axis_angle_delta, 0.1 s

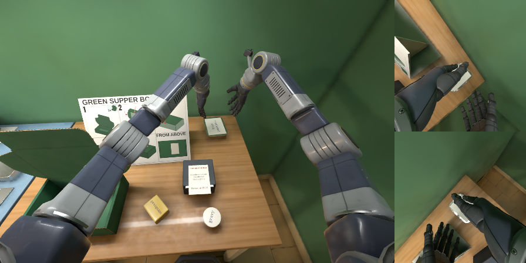R 703 -107 1068, 10 84 -53, 38 -52 -76, 34, tips 69 88 87, 32 131 110, 5 143 112, -22 135 108, -47 114 93. L 700 -85 1068, 31 -79 -53, -23 -61 76, 32, tips 68 -88 86, 32 -130 110, 6 -140 116, -21 -135 107, -46 -111 96. Base. Head 0 45. Camera 117 -1 1459, 70 0 -71, 0 -100 0

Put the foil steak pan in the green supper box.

right position: 0.9 0.0 -3.4; rotation: -0.32 -0.65 -0.69 0.6; gripper: 3.4; thumb: 0.0 0.0 0.0; index: 0.1 0.3 -0.3; ring: 0.0 0.0 0.0; little: 0.0 0.0 0.0
left position: 0.9 -0.2 -3.4; rotation: 0.04 -0.39 0.92 1.1; gripper: 3.2; thumb: 0.0 0.0 0.0; index: 0.1 -0.3 -0.4; middle: 0.0 -0.4 -0.4; ring: 0.0 0.0 0.0; little: 0.0 -0.2 -0.2
base: 0.0 0.0 0.0
